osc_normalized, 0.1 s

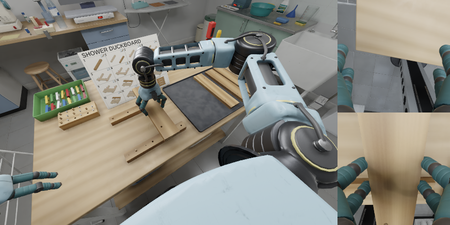R 458 -170 125, 0 -1 -100, -1 -100 1, 63, tips 19 -38 131, 19 41 131, -19 41 131, -19 -39 131. L 330 271 154, 0 0 -100, 20 -98 0, 112, tips 19 66 131, 19 -66 131, -19 -66 131, -19 66 131. Base. Head -32 53. Camera 117 -40 553, 51 -33 -80, -54 -84 0

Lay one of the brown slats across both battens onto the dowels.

[-0.002, 0.171, 0.000, 0.000, 0.000, 0.000, 0.14, 0.000, 0.000, 0.000, 0.000, 0.000, 0.000, 0.000, 0.000, 0.000, 0.000, 0.000, 0.000, 0.000, 0.002, 0.000, 0.000, 0.000, 0.000, -1.00, 0.000, 0.000, 0.000, 0.000, 0.000, 0.000, 0.000, 0.000, 0.000, 0.000, 0.000, 0.000, 0.000, 0.000, 0.000, 0.000, 0.000]
